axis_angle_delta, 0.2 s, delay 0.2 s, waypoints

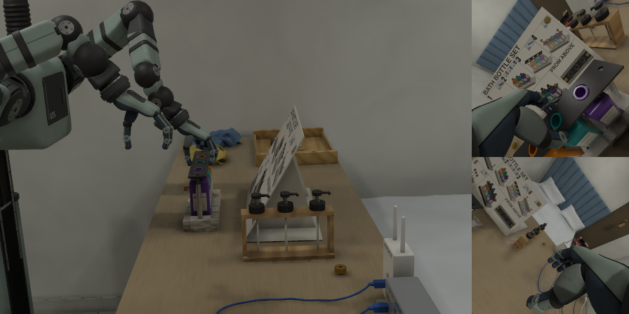R 468 -367 307, -1 1 -100, 99 12 -1, 65, tips 13 1 104, 18 78 105, 3 78 105, -10 78 102. L 504 37 156, 0 0 -100, -100 -9 0, 44, tips 13 -11 105, 20 -67 106, 5 -67 105, -8 -36 47. Base. Camera 798 -1595 603, -11 96 -26, 99 11 -5

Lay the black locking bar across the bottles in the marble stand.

right position: 0.0 0.1 0.0; rotation: -0.33 0.35 0.87 0.9; gripper: 6.5; thumb: 0.0 0.0 0.0; index: 0.0 0.0 0.0; middle: 0.0 0.0 0.0; ring: 0.0 0.0 0.0
left position: 0.0 0.0 -0.1; rotation: -0.14 -0.16 -0.98 0.5; gripper: 2.9; thumb: 0.0 -1.0 -0.1; index: 0.0 0.5 0.0; middle: 0.0 0.6 -0.1; ring: 0.0 0.1 0.1
base: 0.0 0.0 0.0
